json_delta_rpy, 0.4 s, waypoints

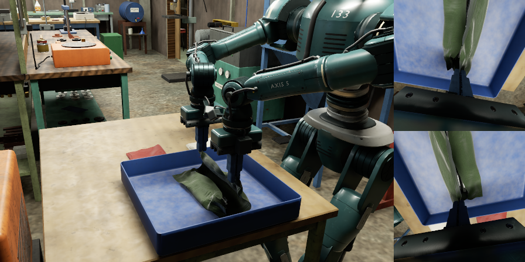R 454 -61 102, -1 -1 -100, 100 -5 -1, 2. L 465 127 102, 1 1 -100, -100 8 -1, 2. Base. Camera 891 757 518, -43 -83 -37, -89 45 2

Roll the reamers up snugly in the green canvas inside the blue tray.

{"right": {"position": {"x": -36.9, "y": 2.8, "z": -2.0}, "rotation": {"roll": 0.0, "pitch": 0.2, "yaw": 0.0}, "grip": 0.03}, "left": {"position": {"x": -36.7, "y": 2.8, "z": -2.4}, "rotation": {"roll": 0.0, "pitch": 0.2, "yaw": 0.0}, "grip": 0.03}}
